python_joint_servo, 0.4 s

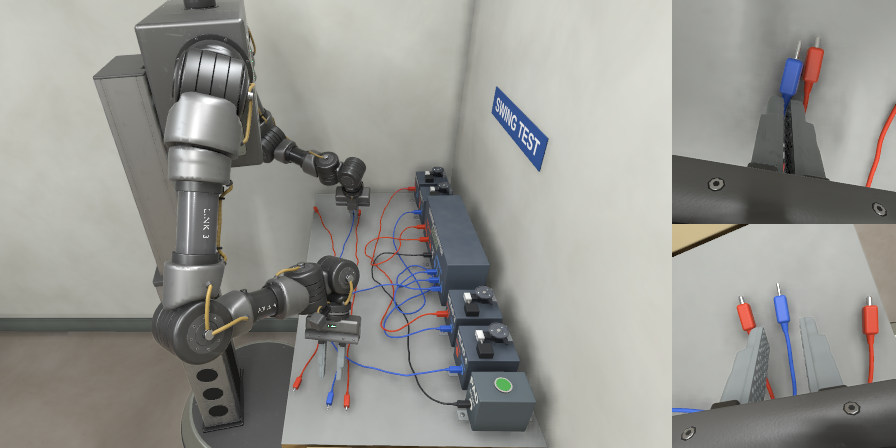R joints -19 34 -26 114 7 -106 136, 217 -400 836, -17 -47 -87, -94 34 0, 26. L joints 8 18 -44 93 9 -96 106, 407 237 805, 10 33 -94, 96 -29 0, 4. Torso joints 917. Base. Camera 147 -963 1590, 13 82 -56, 98 -18 -3
right.servo_j([-0.329, 0.586, -0.453, 1.997, 0.121, -1.850, 2.380])
right.gripper.move(0.026)
left.servo_j([0.146, 0.322, -0.765, 1.630, 0.159, -1.670, 1.852])
left.gripper.move(0.004)
torso.move(0.917)
base.move(0.000, 0.000, 0.000)

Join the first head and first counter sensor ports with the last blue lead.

right.servo_j([-0.328, 0.585, -0.452, 1.996, 0.121, -1.850, 2.379])
left.servo_j([0.119, 0.349, -0.785, 1.673, 0.170, -1.676, 1.870])
left.gripper.move(0.006)
